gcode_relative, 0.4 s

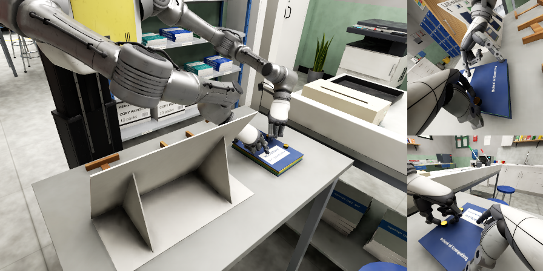R 567 207 38, -1 53 -85, 100 -3 -2, 73, tips 9 -11 132, 16 109 135, 7 47 81, -11 43 72. L 595 311 27, 0 -3 -100, -36 93 -3, 12, tips 16 -31 122, 18 -71 124, 7 -47 80, -11 -44 71. Base. Camera 832 -529 565, -46 70 -55, 82 57 4

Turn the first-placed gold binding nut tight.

T1 G91 G1 X0.0 Y0.0 Z0.0 A0.0 B0.0 C0.0 S57.8
T2 G91 G1 X-1.0 Y0.6 Z1.4 A-0.1 B-0.1 C37.8 S11.3
T2 M100 (index) -0.4 1.9 -0.1
